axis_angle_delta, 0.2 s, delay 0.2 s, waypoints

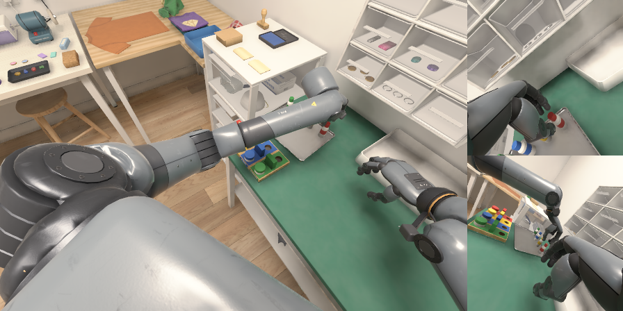R 494 -144 136, 24 20 -95, 73 60 32, 44, tips 17 17 124, 26 77 125, 6 77 125, -15 77 121. L 704 12 103, 9 -4 -100, -91 40 -10, 26, tips 17 -25 124, 25 -68 125, 6 -68 125, -13 -40 66. Base. Camera 111 37 610, 48 29 -83, 52 -85 0

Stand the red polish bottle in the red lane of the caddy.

right position: 0.0 0.0 -0.1; rotation: 0.05 0.05 -1.00 0.3; thumb: 0.0 0.0 0.0; index: 0.0 -0.2 0.0; middle: 0.0 0.0 0.0; ring: 0.0 -0.2 0.0
left position: 1.0 -0.5 -0.7; rotation: -0.17 -0.81 -0.56 2.1; gripper: 2.7; thumb: 0.0 -0.1 0.0; index: -0.1 0.1 0.0; middle: 0.0 0.1 0.0; ring: 0.0 0.0 -0.1
base: 0.0 0.0 0.1
